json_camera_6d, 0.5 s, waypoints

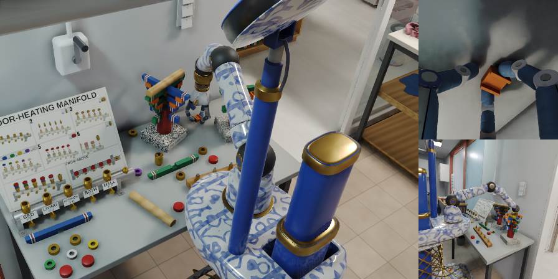R -44 -88 1977, -10 77 63, -63 -54 56, 30, tips 0 -22 146, 21 11 146, -20 11 146. Base. Camera 1964, 9 -76 -64
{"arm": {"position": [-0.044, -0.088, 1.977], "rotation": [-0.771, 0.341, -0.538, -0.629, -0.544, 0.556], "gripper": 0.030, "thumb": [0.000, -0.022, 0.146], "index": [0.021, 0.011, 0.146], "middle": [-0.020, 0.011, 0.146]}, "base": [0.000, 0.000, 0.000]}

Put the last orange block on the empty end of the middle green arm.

{"arm": {"position": [-0.044, -0.092, 1.974], "rotation": [-0.777, 0.336, -0.532, -0.621, -0.548, 0.561], "gripper": 0.013, "thumb": [0.000, -0.020, 0.145], "index": [0.017, 0.010, 0.145], "middle": [-0.016, 0.009, 0.145]}, "base": [0.000, 0.000, 0.000]}
